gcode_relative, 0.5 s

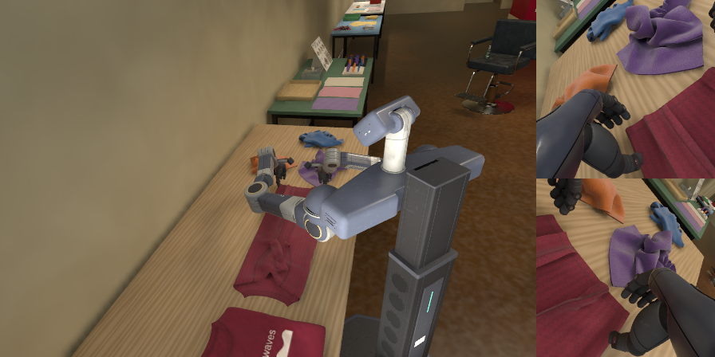R 533 -107 882, 0 0 -100, 92 -40 0, 51, tips 15 14 124, 21 80 125, 4 80 125, -13 80 122, -28 82 109. L 683 41 882, -1 0 -100, -68 74 0, 52, tips 15 -14 124, 21 -80 126, 4 -80 126, -12 -81 121, -28 -83 109. Base. Camera -575 688 1801, 77 -35 -54, -47 -88 -9

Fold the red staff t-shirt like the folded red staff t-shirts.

T1 G91 G1 X1.1 Y-1.8 Z-28.2 A0.0 B0.0 C0.0 S51.4
T2 G91 G1 X-1.9 Y-2.4 Z-28.9 A0.0 B0.0 C0.0 S51.8
